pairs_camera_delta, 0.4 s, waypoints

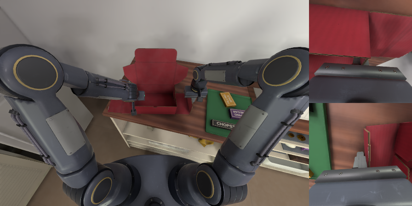R 217 -4 726, 1 57 82, -100 -1 1, 0. L -106 -32 735, 0 5 100, -100 0 0, 2. Base. Head 0 55. Camera 1405, 0 -57 -82

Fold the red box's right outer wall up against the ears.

R: position x=-8 y=-5 z=-8 rotation rx=+0.5 ry=-0.7 rz=+0.5 | L: position x=+1 y=+0 z=+1 rotation rx=+0.5 ry=+0.3 rz=+0.0 grip=-2
